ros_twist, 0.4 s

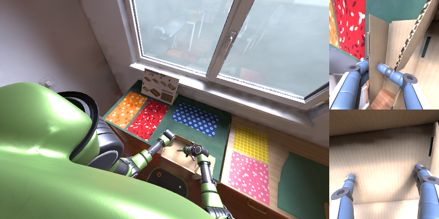R 366 -36 17, 1 0 -100, -1 -100 0, 126, tips 0 -75 146, 12 74 147, -12 74 147. L 362 207 37, 0 59 -81, 0 -81 -59, 0, tips 0 -6 137, 12 -17 149, -12 -16 149. Base. Camera 93 34 1010, 50 25 -83, 45 -89 0

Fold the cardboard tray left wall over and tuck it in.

right_twist: {linear: {x: 0.000, y: 0.000, z: 0.000}, angular: {x: 0.00, y: 0.00, z: 0.00}}
right_gripper: {position: 0.117}
right_thumb: {thumb_x: 0.000, thumb_y: 0.000, thumb_z: 0.000}
right_index: {index_x: 0.000, index_y: -0.002, index_z: -0.003}
right_middle: {middle_x: 0.000, middle_y: 0.000, middle_z: 0.000}
left_twist: {linear: {x: -0.001, y: 0.009, z: 0.043}, angular: {x: -0.34, y: 0.01, z: 0.00}}
left_gripper: {position: 0.000}
left_thumb: {thumb_x: 0.000, thumb_y: 0.000, thumb_z: 0.000}
left_index: {index_x: 0.000, index_y: 0.000, index_z: 0.000}
left_middle: {middle_x: 0.000, middle_y: 0.000, middle_z: 0.000}
cmd_vel: {linear: {x: 0.000, y: 0.000}, angular: {z: 0.000}}
